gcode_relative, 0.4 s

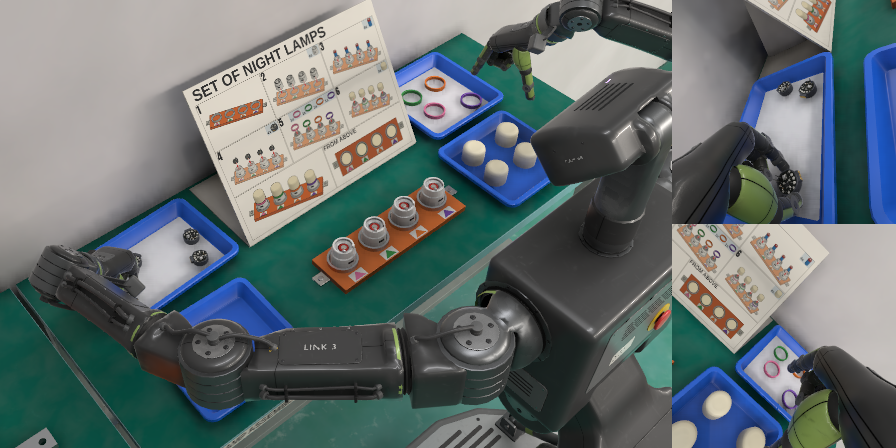R 432 -308 171, -1 0 -100, 98 18 -1, 72, tips 15 -12 123, 15 106 124, 6 43 74, -10 40 66, -21 39 60. L 575 441 19, 0 -1 -100, -57 82 -1, 14, tips 15 -27 124, 15 -68 125, 6 -44 73, -10 -40 65, -21 -39 59. Base. Camera -256 712 1106, 50 -44 -75, -66 -75 0

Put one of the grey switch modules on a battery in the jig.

T1 G91 G1 X0.0 Y0.0 Z0.0 A0.0 B0.0 C0.0 S71.6
T2 G91 G1 X-0.5 Y0.2 Z1.7 A0.0 B0.0 C0.0 S0.0
T2 M100 (middle) 0.1 -0.1 -2.4
T2 M100 (ring) 0.0 -1.0 -1.4
T2 M100 (little) -0.4 -1.1 -2.0
